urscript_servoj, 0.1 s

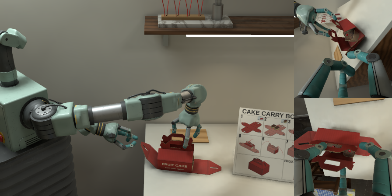R joints 98 40 -117 51 -90 94 -124, 609 -388 144, -4 15 -99, 20 -97 -16, 94, tips 0 -55 147, 47 27 147, -48 28 147. L joints 45 6 -83 108 7 -68 133, 468 -213 119, 67 -67 -31, -70 -45 -55, 26, tips 0 20 140, -17 10 108, -20 -12 147. Torso joints 438. Base. Camera -477 -1259 1102, 61 63 -48, 71 -70 0
servoj([1.7145, 0.6931, -2.0457, 0.8870, -1.5686, 1.6320, -2.1648]) # right
rq_move(87) # right
set_thumb([0.000, -0.055, 0.147]) # right
set_index([0.047, 0.027, 0.147]) # right
set_middle([-0.048, 0.028, 0.147]) # right
servoj([0.7839, 0.0969, -1.4419, 1.8916, 0.1285, -1.1923, 2.3254]) # left
rq_move(208) # left
set_thumb([0.000, 0.020, 0.140]) # left
set_index([-0.017, 0.010, 0.108]) # left
set_middle([-0.020, -0.012, 0.147]) # left
set_torso([0.438])
set_base([0.000, 0.000, 0.0000])

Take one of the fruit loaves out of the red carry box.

servoj([1.7430, 0.6947, -2.0521, 0.8948, -1.5739, 1.6584, -2.1692]) # right
rq_move(88) # right
set_middle([-0.048, 0.027, 0.147]) # right
rq_move(209) # left
set_thumb([0.000, 0.021, 0.140]) # left
set_index([-0.016, 0.009, 0.108]) # left
set_middle([-0.020, -0.011, 0.147]) # left
